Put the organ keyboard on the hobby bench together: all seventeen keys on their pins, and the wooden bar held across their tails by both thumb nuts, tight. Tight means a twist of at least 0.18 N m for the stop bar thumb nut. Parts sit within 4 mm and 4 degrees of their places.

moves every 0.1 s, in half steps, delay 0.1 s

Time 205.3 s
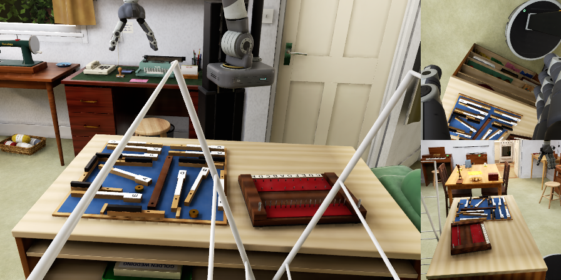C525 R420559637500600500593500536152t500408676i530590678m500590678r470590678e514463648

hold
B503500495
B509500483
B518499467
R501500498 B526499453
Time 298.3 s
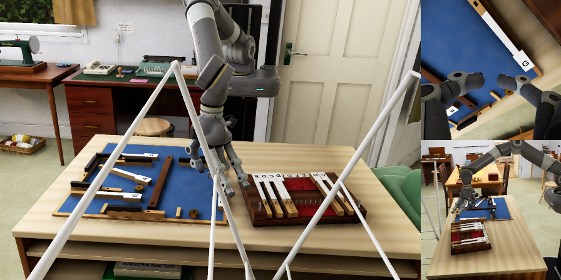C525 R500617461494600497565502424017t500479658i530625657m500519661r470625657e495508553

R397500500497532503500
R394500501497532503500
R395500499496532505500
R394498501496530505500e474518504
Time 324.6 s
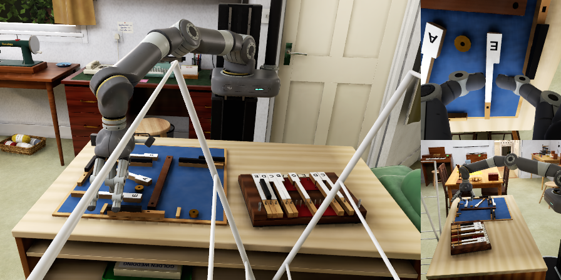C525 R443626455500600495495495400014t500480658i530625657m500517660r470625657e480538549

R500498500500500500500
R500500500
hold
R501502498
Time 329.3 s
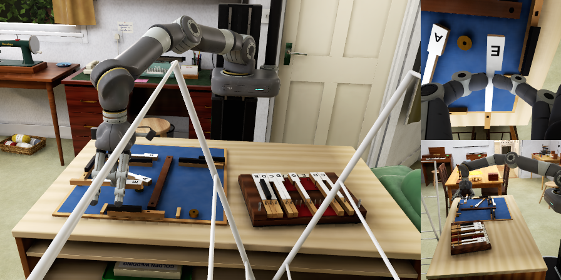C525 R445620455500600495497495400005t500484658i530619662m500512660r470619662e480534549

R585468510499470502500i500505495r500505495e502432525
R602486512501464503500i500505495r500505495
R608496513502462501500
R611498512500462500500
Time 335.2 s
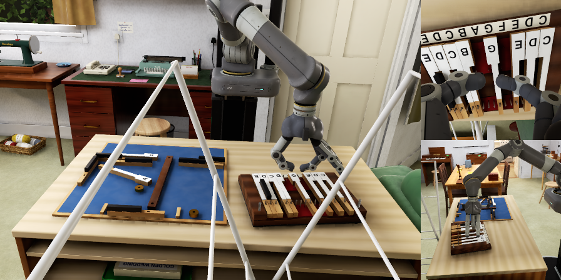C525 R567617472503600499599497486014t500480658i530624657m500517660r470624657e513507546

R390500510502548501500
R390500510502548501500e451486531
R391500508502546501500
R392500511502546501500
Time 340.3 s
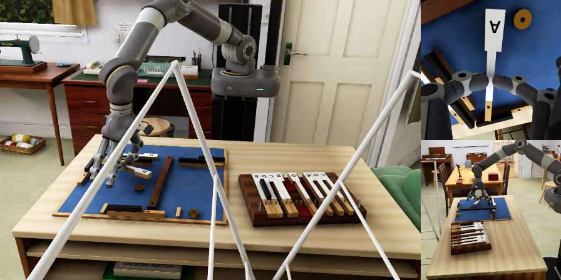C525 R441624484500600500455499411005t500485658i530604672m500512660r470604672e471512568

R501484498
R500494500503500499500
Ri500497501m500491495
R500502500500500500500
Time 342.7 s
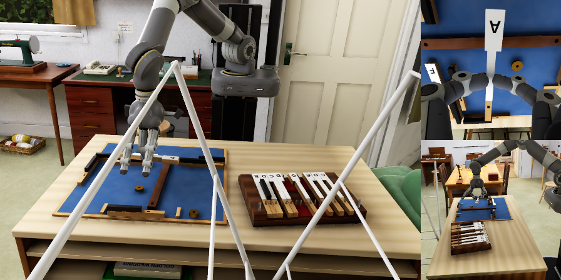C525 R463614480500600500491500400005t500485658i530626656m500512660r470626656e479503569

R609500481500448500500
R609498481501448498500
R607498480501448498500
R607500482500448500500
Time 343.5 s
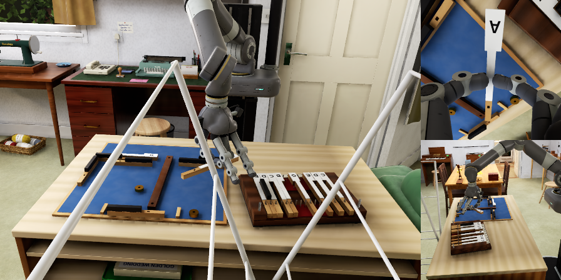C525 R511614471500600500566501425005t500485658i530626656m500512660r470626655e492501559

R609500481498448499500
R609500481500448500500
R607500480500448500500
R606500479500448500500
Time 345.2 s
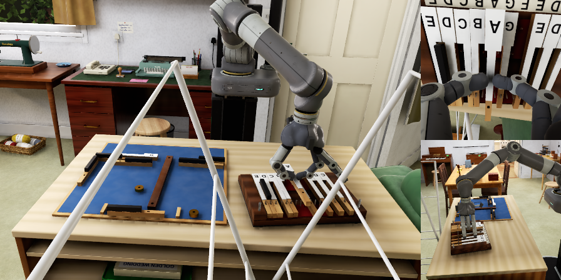C525 R567619461500600500600500510005t500485658i530626656m500512660r470626655e518515540

R499514502
R498518499
R498520499
R500520500
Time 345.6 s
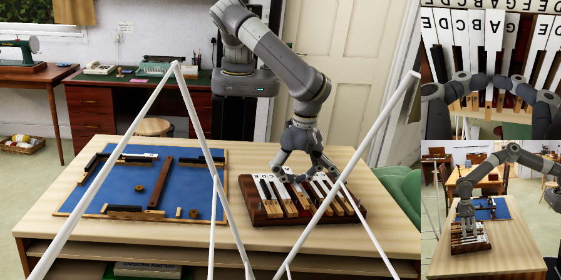C525 R567622461500600500600500510005t500485658i530626656m500512660r470626655e518517539

R502518501
R500514500
R500510500
R500506500
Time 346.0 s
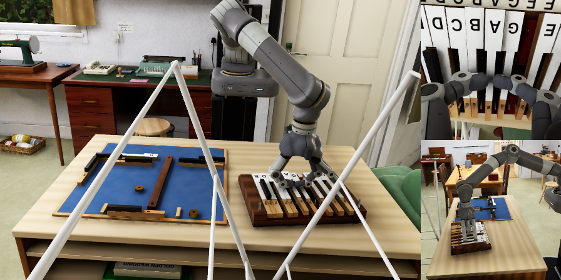C525 R567626461500600500600500510005t500485658i530626656m500512660r470626655e518519538

hold
hold
Rt500504497m500493496
Rt500501499m500498499
Rt500499500m500501500
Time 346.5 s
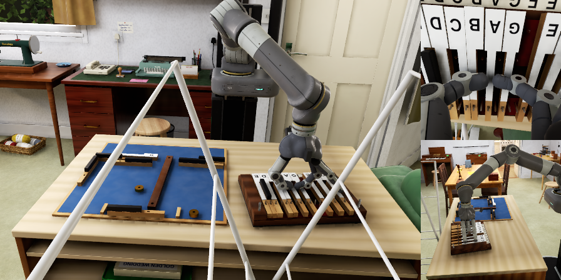C525 R567627461500600500600500510005t500484658i530626656m500512660r470626655e518519538

Rt500498500m500502500
Rt500496500m500504500
Rt500495500m500504500
Rm500504500
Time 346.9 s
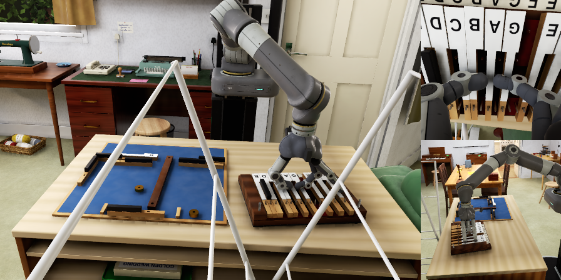C525 R567627461500600500600500510008t500483658i530626656m500514660r470626655e518519538

hold
R500498500
R500492500t500498501m500502501
R499484502t500500501m500501500
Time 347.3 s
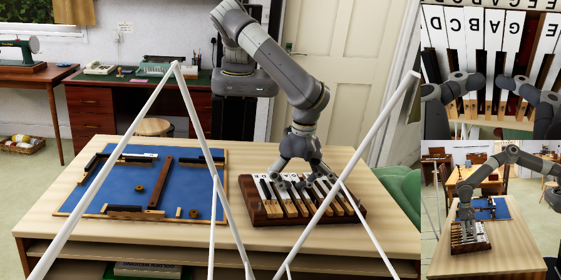C525 R567627461500600500600500510014t500480658i530626656m500517660r470626655e518519538

R492468503500504500500t500501500i500499501r500499501
R482456507500506500500m500499500
R459462514500514500500e471468522
R438476521500522500500e456472526
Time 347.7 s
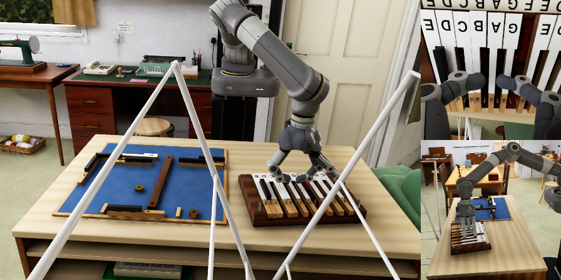C525 R565620462500600500600500508015t500480658i530625656m500518660r470625656e517515541

R418490527500528500500e446470533
R407496533500532500500e442470538
R404498534500534500500
R402500533500536500500
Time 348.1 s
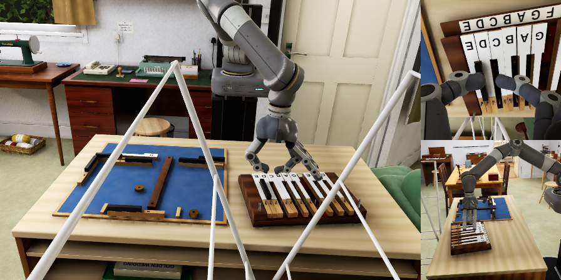C525 R548617468500600499599500487014t500480658i530625656m500517660r470625656e505508548

R402502533500536500500
R401500535500534500500
R401498535500534500500e452480544
R401500535500534500500
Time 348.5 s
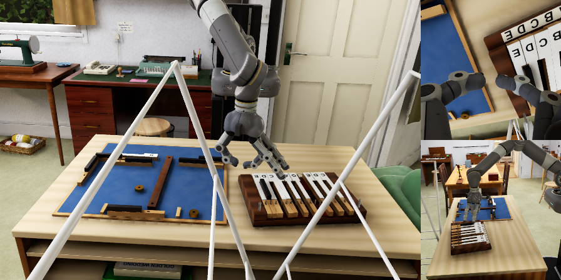C525 R526617476500600499592500460014t500480658i530625657m500517660r470625656e495501558

R402500533500534500500
R402500533498534499500
R402500533498534499500
R401500535501536498500
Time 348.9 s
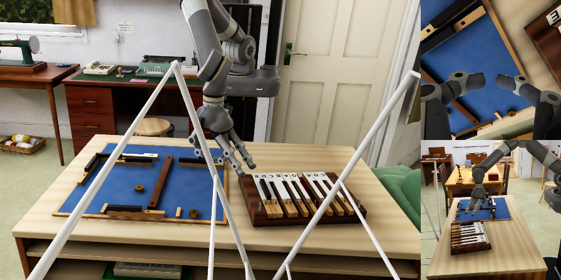C525 R504617483500600497578499438014t500480658i530625657m500517660r470625656e486497568

R402500533500536500500e468494538
R402500533500534500500
R401500535498534499500
R402500533498534499500
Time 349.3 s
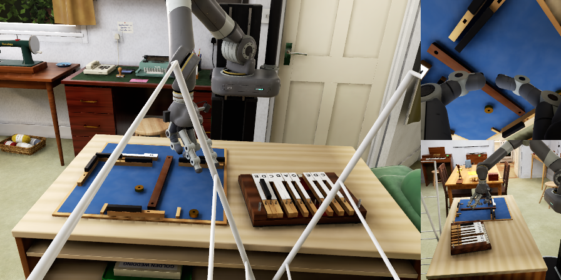C525 R482617491500600497558498419014t500480658i530625657m500517660r470625656e479495576

R404500534500534500500
R404500534500534500500e473506532
R402500533498534499500
R401500535498534499500
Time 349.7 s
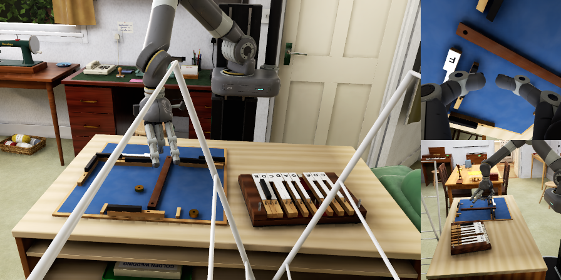C525 R460617498500600496534497406014t500480658i530625657m500517660r470625656e473495584

R404500534498534499500
R409504532499532497500
R420516528498528499500
R437528523500522500500
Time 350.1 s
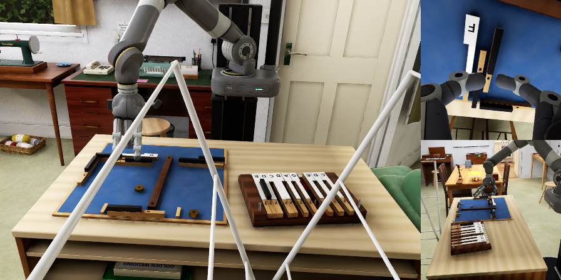C525 R439617506500600495509495401014t500480658i530625657m500517660r470625656e467498589

R462524512500514500500
R482516505
R495508502499502502500
hold
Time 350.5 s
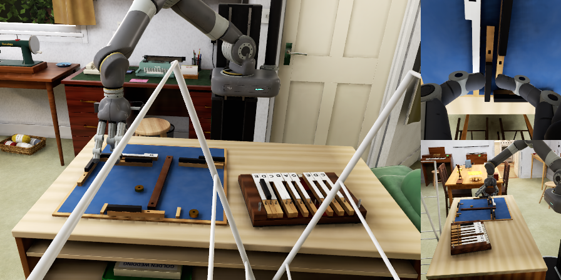C525 R429622509501600495497495400014t500480658i530625657m500517660r470625656e464502590

hold
hold
R500506500
R500516500
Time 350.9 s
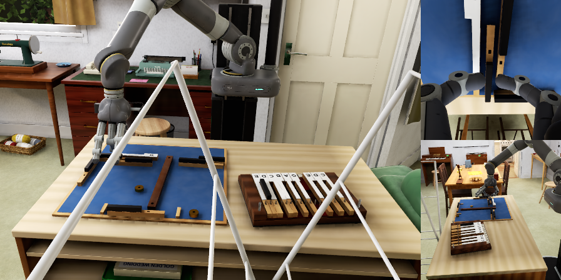C525 R429623509500600494497494400014t500480658i530625657m500517660r470625656e464502590

R501520498e490514498
R500520500
R499516502
R503512499
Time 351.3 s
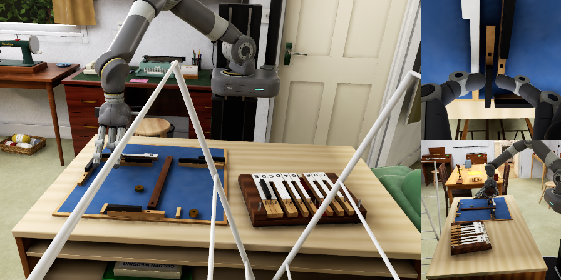C525 R429627509500600495497495400014t500480658i530625657m500517660r470625656e462504589

R503506499
R500504500
hold
hold
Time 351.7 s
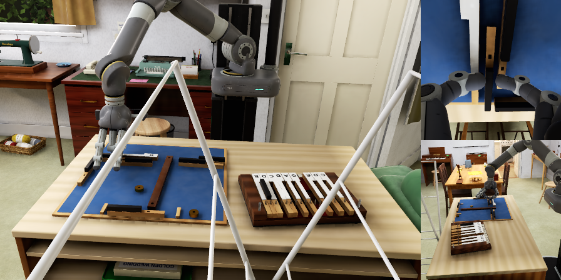C525 R429628509500600494497494400014t500480658i530625657m500517660r470625656e462505589

hold
Rt500505500m500494500
hold
Rm500494500
Rt500504500m500494500
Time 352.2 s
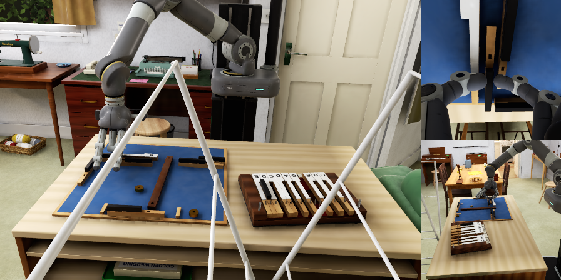C525 R429629509500600494497494400007t500483658i530625657m500513661r470625656e462505589

Rt500500499m500498498r500499501
Rt500502497i500496503m500495496r500496504
Rt500504496i500493506m500492494r500493506
Rt500505496i500493506r500493506
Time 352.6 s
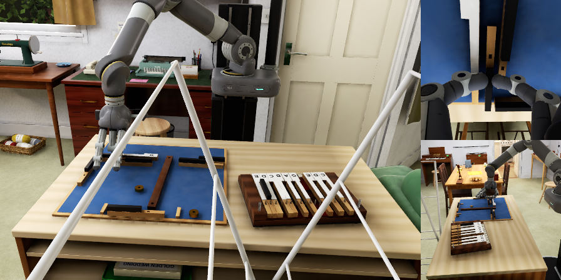C525 R429629509500600494497494400005t500483658i530624657m500511660r470624657e462505589

R500496500t500506497i500492506m500491496r500492506
R500494500i500492506r500492506
R500486500i500492506r500492506
R500476500i500492505r500492505
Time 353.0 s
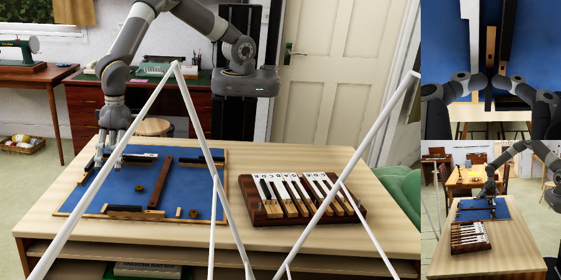C525 R429628509500600494497494400005t500483658i530614665m500511660r470615665e462505589

R500470500i500492505r500492505
R500468500i500492505r500492505
R502470501i500492505r500492505
R500476500i500493504r500493504
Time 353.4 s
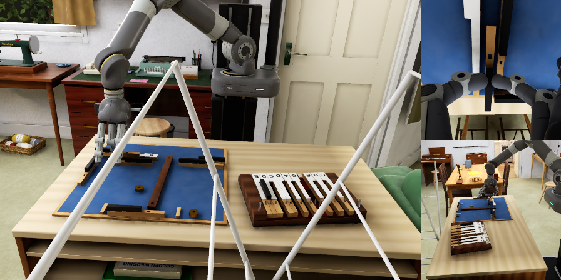C525 R429622509500600494497494400005t500483658i530605671m500511661r470605671e464502590

R500484500
hold
hold
hold
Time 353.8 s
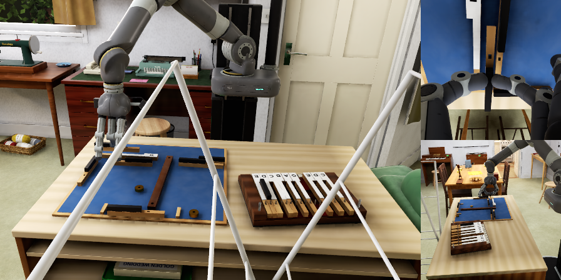C525 R429618509500600494497494400005t500483658i530598675m500511661r470598675e465500591

Ri500506497r500506497
hold
Ri500506497r500506497
Ri500506496r500506496
Ri500506496r500506496
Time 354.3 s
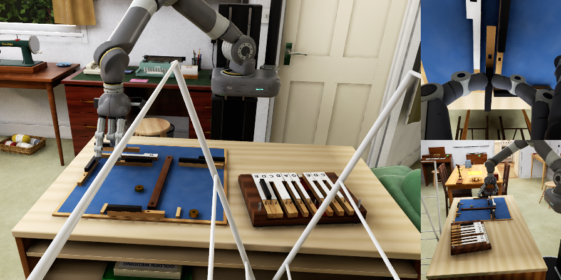C525 R429618509500600494497494400005t500483658i530604672m500511661r470604672e465500591

Ri500506496r500506496
Ri500506496r500506496
Ri500506496r500506496
hold
